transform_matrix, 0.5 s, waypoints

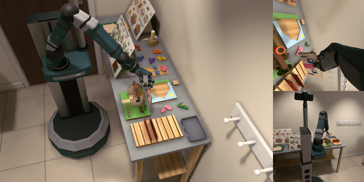R 428 485 1000, 59 3 -81, -3 100 2, 0, tips 16 39 124, 22 53 126, 3 53 125. Base. Camera 1303 122 2072, -62 21 -76, 30 95 1
matrix: -0.807 -0.035 0.590 0.428 -0.019 0.999 0.033 0.485 -0.591 0.015 -0.807 1.000; gripper: 0.000; thumb: 0.016 0.039 0.124; index: 0.022 0.053 0.126; middle: 0.003 0.053 0.125
base: 0.000 0.000 0.000

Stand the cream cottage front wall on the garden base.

matrix: -0.806 -0.042 0.590 0.428 -0.023 0.999 0.039 0.486 -0.591 0.017 -0.806 0.999; thumb: 0.020 0.072 0.107; index: 0.019 0.028 0.113; middle: 0.005 0.042 0.119
base: -0.053 0.000 -0.008
